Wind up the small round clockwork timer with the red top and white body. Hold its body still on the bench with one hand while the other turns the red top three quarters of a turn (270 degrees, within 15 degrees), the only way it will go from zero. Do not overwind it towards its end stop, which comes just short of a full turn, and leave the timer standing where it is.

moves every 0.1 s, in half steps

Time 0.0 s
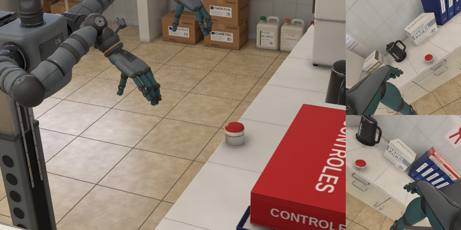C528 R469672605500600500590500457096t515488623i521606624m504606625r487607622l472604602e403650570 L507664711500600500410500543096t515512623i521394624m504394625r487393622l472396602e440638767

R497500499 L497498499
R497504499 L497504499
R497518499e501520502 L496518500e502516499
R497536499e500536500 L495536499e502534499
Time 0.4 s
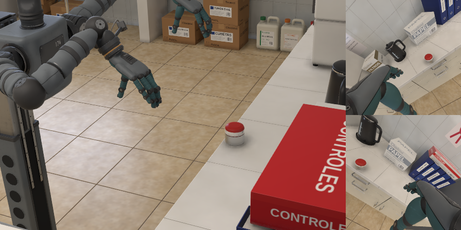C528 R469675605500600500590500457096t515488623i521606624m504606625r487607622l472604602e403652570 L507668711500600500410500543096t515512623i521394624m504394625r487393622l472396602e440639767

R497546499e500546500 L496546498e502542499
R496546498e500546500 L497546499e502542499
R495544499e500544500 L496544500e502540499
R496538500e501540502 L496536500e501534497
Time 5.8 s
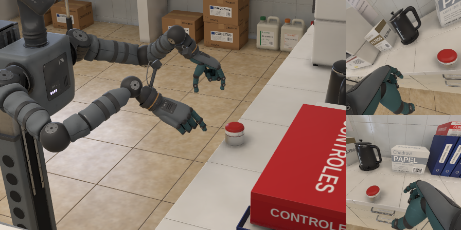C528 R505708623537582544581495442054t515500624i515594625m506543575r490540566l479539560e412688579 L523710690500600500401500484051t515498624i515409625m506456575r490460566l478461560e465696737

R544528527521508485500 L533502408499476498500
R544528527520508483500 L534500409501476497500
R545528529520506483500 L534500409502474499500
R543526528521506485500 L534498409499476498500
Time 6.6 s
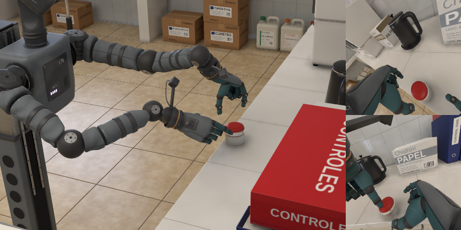C528 R525719636556557560575497434054t515500624i515594625m506543575r490540566l479539560e419702594 L538710653500600501413500451051t515498624i515409625m506456575r490460566l478461560e471683690

R513510511 L509500469499492498500
L500500488
hold
R497498502
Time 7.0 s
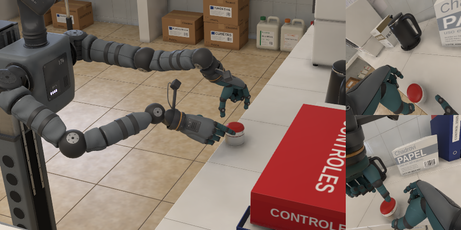C528 R526720637557555561574497433054t515500624i515594625m506543575r490540566l479539560e419704596 L539710650501600501414501449051t515498624i515409625m506456575r490460566l478461560e469678683

R497498499502500499500
R497498499 L495500503
R498502501 L495502503
R505510509 L495504503
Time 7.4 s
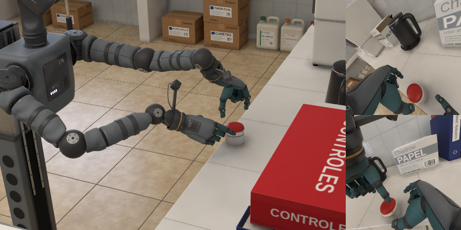C528 R527720637558554561574497433054t515500624i515594625m506543575r490540566l479539560e419704596 L539711650500600500414501449051t515498624i515409625m506456575r490460566l478461560e469678683

R512520516 L495508503
R516528523 L493512504
R521532527 L493514504
R525534529 L495516503
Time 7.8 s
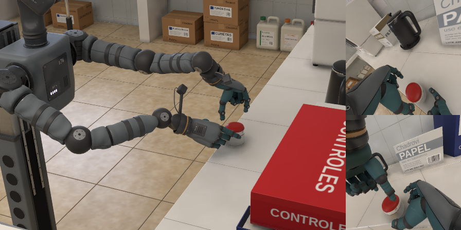C528 R532727642557554561574497433054t515500624i515594625m506543575r490540566l479539560e422705603 L539713650501600500414501449051t515498624i515409625m506456575r490460566l478461560e469680684

R522530529t500502500i500498500 L495516503498500501500
R516522523t500506501i500494501m500500498r500500499l500500499e523482538 L494516501
R512514516t500501500i500499500m500500499r501500500l501500500e519478528 L494516501
R510510513l501500500e518480529 L494516501
